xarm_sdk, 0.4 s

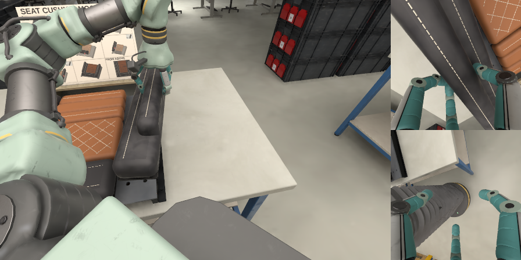R 403 -241 216, 0 47 -88, 0 -88 -47, 100, tips 0 -58 147, 50 29 147, -50 29 147. L 416 404 212, -5 9 -99, -61 79 10, 41, tips 0 44 147, 7 -20 140, -7 -20 140. Base. Head 34 46. Camera 92 46 519, 58 39 -72, 56 -83 0
right.set_servo_cartesian([402.6, -241.2, 215.7, -152.1, -0.1, -0.1])
right.set_gripper_position(596)
right.move_thumb(0.0, -58.0, 146.8)
right.move_index(50.0, 28.9, 146.9)
right.move_middle(-50.0, 28.7, 146.8)
left.set_servo_cartesian([416.2, 404.2, 212.2, 174.3, 1.0, -142.3])
left.set_gripper_position(247)
left.move_thumb(0.0, 44.0, 147.1)
left.move_index(7.0, -19.7, 139.8)
left.move_middle(-7.3, -19.7, 140.1)
base.move(0.0, 0.0, 0.0)
head.move(33.9, 45.8)

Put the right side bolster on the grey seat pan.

right.set_servo_cartesian([402.2, -241.5, 215.8, -152.1, -0.1, -0.1])
right.set_gripper_position(598)
right.move_thumb(0.0, -58.2, 146.8)
right.move_index(50.4, 28.5, 147.0)
right.move_middle(-51.0, 28.8, 146.7)
left.set_servo_cartesian([385.3, 446.9, 189.1, 173.7, 1.0, -134.6])
left.set_gripper_position(154)
left.move_thumb(0.0, 17.9, 140.1)
left.move_index(9.7, -5.7, 138.5)
left.move_middle(-9.9, -5.7, 138.9)
base.move(0.1, -0.1, 0.0)
head.move(33.7, 45.8)
